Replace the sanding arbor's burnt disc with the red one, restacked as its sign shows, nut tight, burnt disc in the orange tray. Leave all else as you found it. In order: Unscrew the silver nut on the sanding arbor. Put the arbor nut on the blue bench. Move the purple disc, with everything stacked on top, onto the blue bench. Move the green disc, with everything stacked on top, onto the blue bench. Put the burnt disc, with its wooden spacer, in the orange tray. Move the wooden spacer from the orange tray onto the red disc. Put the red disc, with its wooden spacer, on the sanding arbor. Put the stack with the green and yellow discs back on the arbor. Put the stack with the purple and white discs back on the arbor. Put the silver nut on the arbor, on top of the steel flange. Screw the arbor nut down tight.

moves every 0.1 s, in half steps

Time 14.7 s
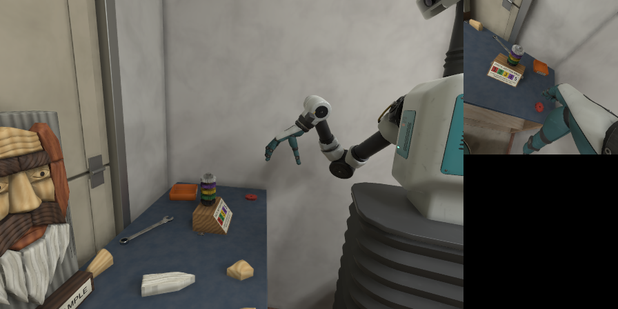C513 R551550456500600500408500539096t515488623i521606624m504606625r487607622l472604602e621557476

R500498498
R500492498
R501478498e505478503
R501458496e504462501
R499442496e504446499
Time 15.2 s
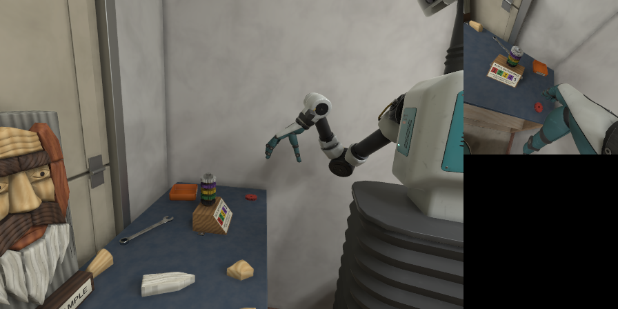C513 R551546456500600500408500539096t515488623i521606624m504606625r487607622l472604602e620554476

R499442496e504446499
R499446496e504448501
R499452496e508452500
R500456498e510454499
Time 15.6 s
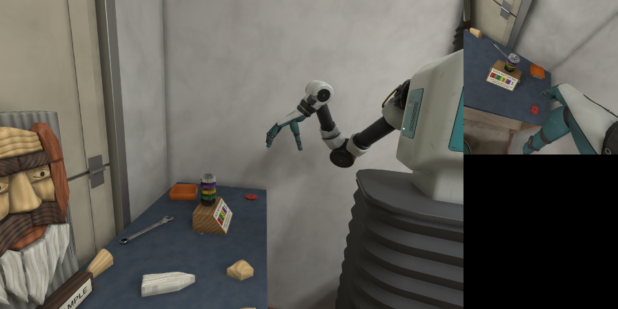C513 R551535456500600500408500539096t515488623i521606624m504606625r487607622l472604602e619544475

R500462498e515456500
R499476496e518468499
hold
hold
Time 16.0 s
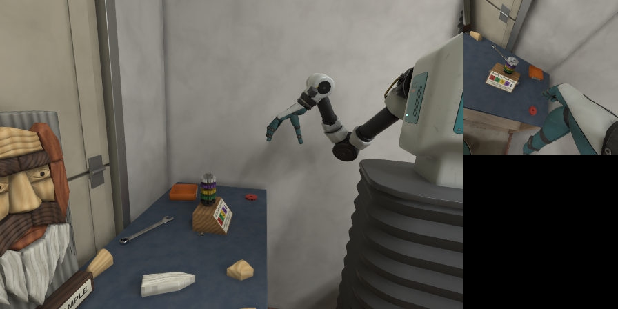C513 R551530456500600500408500539096t515488623i521606624m504606625r487607622l472604602e621538474

hold
R500496498
hold
B500500502
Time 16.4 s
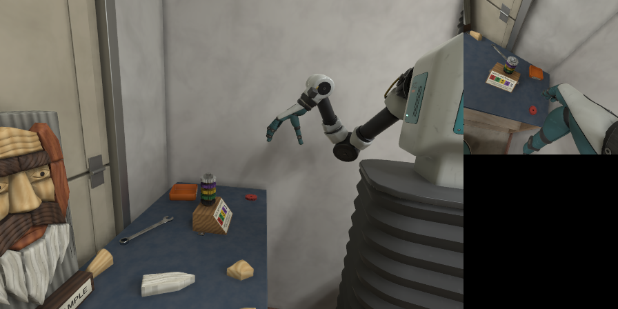C513 R551531456500600500408500539096t515488623i521606624m504606625r487607622l472604602e621538474

B502499509
B506497523
B510495538
B514493551
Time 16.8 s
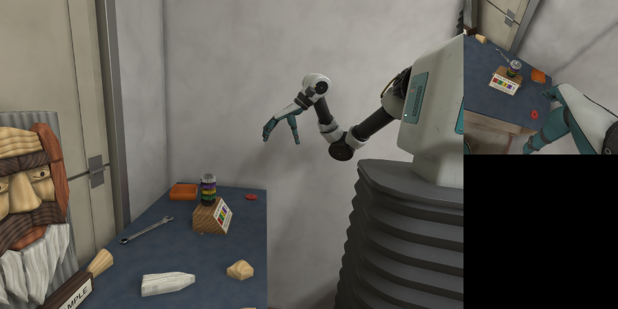C513 R545530453500600500406500533096t515488623i521606624m504606625r487607622l472604602e614538476

B517492561
B519491569
B520491575
B521491578
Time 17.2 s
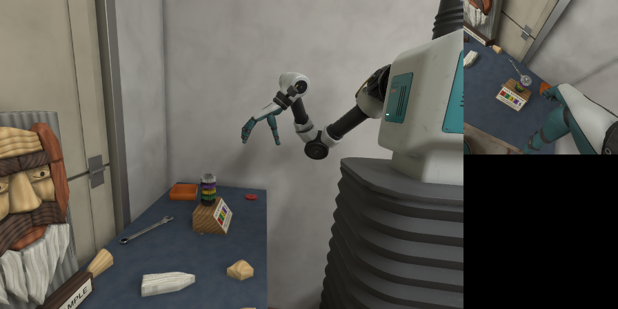C513 R524531444500600500401500514096t515488623i521606624m504606625r487607622l472604602e588538479

B521491576
B519492571
B517492564
B515493556
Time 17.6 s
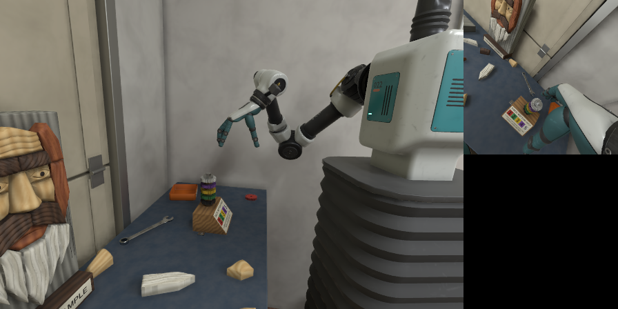C513 R505531428500600500400500493096t515488623i521606624m504606625r487607622l472604602e560538475

B511494543
B507497528
B503499513
hold
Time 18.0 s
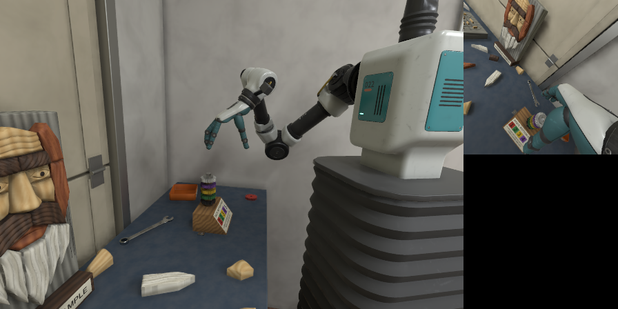C513 R498531420500600500401500484096t515488623i521606624m504606625r487607622l472604602e548538472

hold
hold
hold
hold
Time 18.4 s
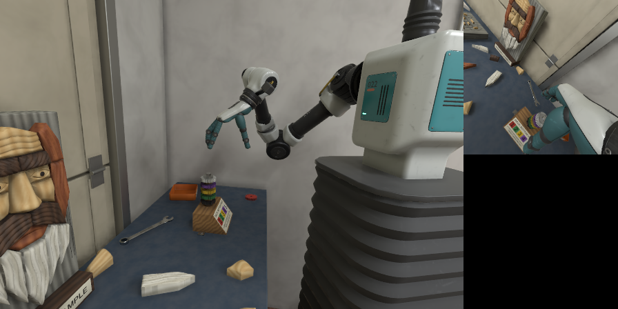C513 R499531420500600500401500484096t515488623i521606624m504606625r487607622l472604602e549538472

hold
hold
hold
hold
E487503
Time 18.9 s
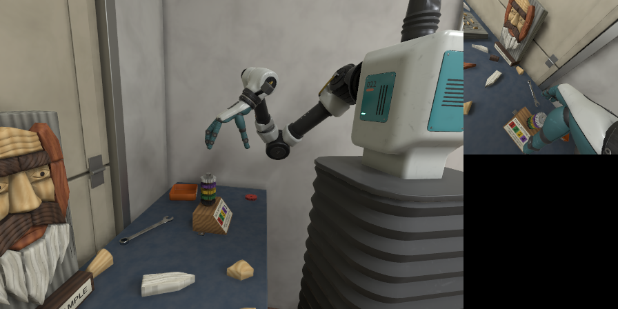C513 R498531420500600500401500484096t515488623i521606624m504606625r487607622l472604602e549538472

E460509
E425517
E394523
E375527
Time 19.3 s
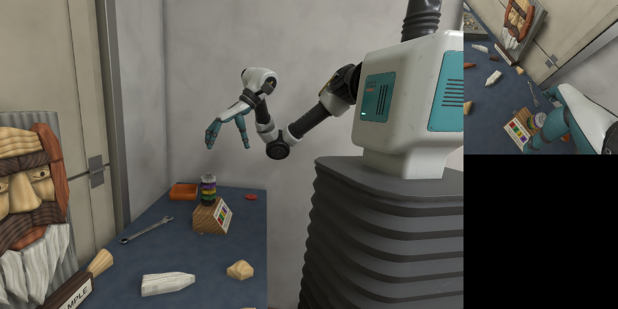C513 R498531420500600500401500484096t515488623i521606624m504606625r487607622l472604602e549538472

E375527
E393524
E426517
hold
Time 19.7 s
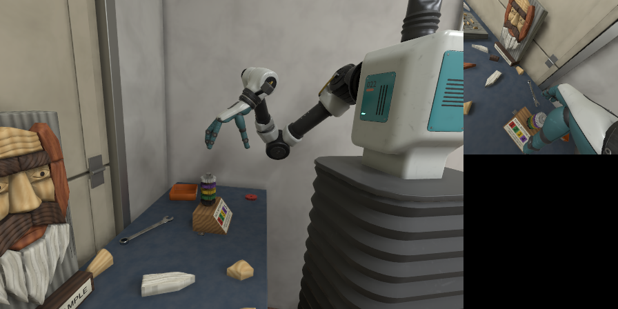C513 R498531420500600500401500484096t515488623i521606624m504606625r487607622l472604602e549538472

hold
hold
hold
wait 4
R502498495497500499500
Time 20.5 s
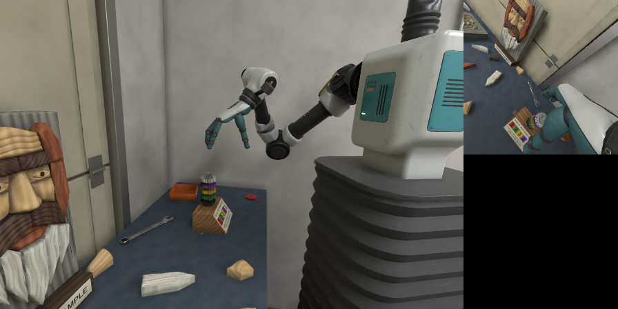C513 R498531420500600500401500484096t515488623i521606624m504606625r487607622l472604602e549538472

R503498492496500500500
R504500487493500499500
R504500482490500498500
R506500477485500497500
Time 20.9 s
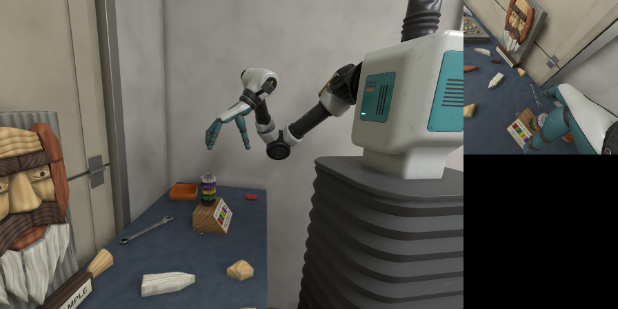C513 R499531418501600495401500484096t515488623i521606624m504606625r487607622l472604602e549538473

R507500474479502495500
R510498470477502494500
R511498465473502491500
R514496461468502489500
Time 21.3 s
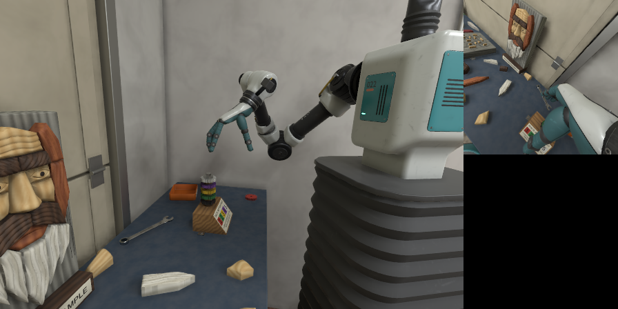C513 R501531412505598480401502485096t515488623i521606624m504606625r487607622l472604602e551539473

R517492458464504487500
R520488456461504484500
R521484453457506481500
R523480452452508477500
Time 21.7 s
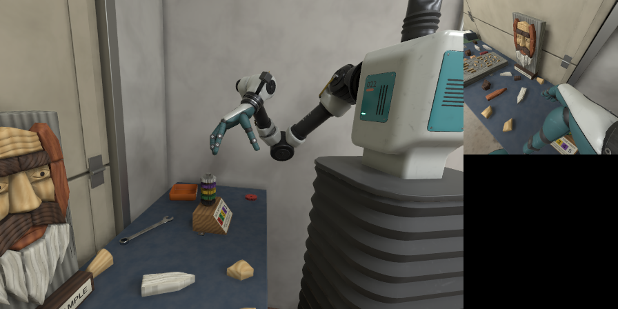C513 R504529403514588455401508487096t515488623i521606624m504606625r487607622l472604602e554540475

R523474452448510473500
R524466454443512468500
R524460459443514462500
R520452465440514457500
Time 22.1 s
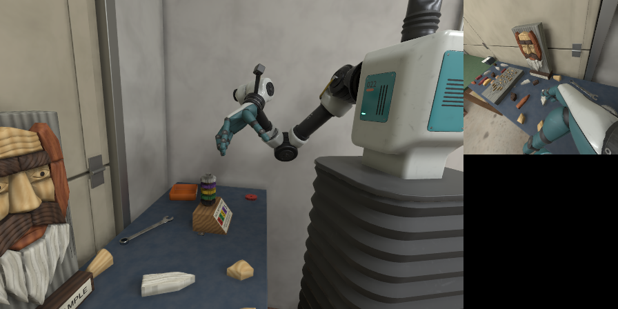C513 R509522393525561425404525488096t515488623i521606624m504606625r487607622l472604602e558541477

R516444469437516451500
R509438478433518444500
R501432488433520438500
R491430500430520432500
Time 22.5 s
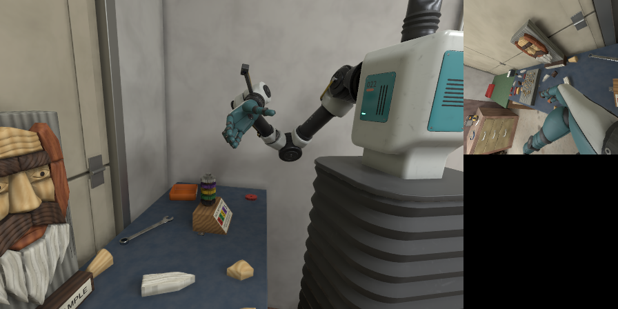C513 R512509388528512405417552482096t515488623i521606624m504606625r487607622l472604602e563541480

R480428513428520424500
R466430526425520419500
R451436541424522413500
R437446557422522407500
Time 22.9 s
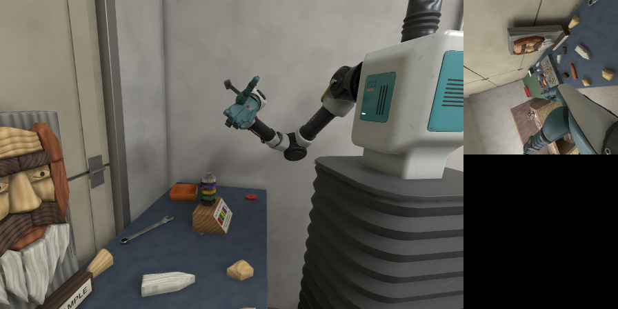C513 R504493394505454411449575459096t515488623i521606624m504606625r487607622l472604602e569541483

R424462570420522404500
R413478585416522401500
R405498595413524400500
R406514602415526404500
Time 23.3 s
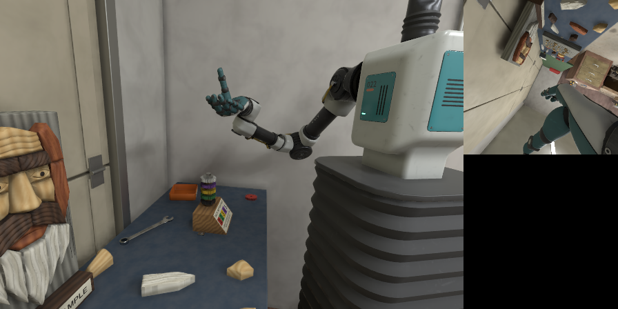C513 R486487412452428449488562423096t515488623i521606624m504606625r487607622l472604602e575541486

R414526600417528412500
R432526591424530429500
R448520578430534446500
R465510567439536459500
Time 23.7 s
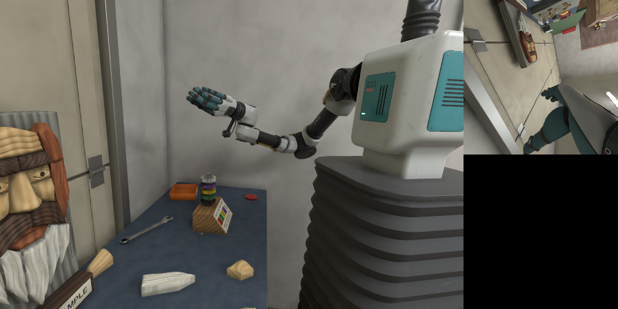C513 R470493433414449497492518402096t515488623i521606624m504606625r487607622l472604602e580541487

R479502560446536469500
R491498556449536474500
R499498555448536477500e505516484
R505504554449536479500
